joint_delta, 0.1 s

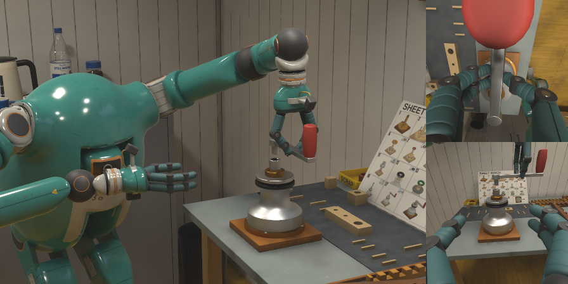R joints 60 67 -39 133 47 -10 115, 456 -2 189, 38 93 -1, 93 -38 1, 95, tips 0 -57 146, 12 56 146, -12 55 146. L joints 132 49 -82 54 -76 104 -76, 630 182 245, 2 4 -100, -35 -94 -4, 13, tips 0 15 144, 12 -15 146, -12 -15 146. Torso joints 392. Base. Camera 1582 -924 659, -72 65 -26, 67 74 -2

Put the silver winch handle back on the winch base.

R500501501501500500500501t500500500i500500500m500501500 L496502503507498496505487t500471483i500526488m500525489 B500500500
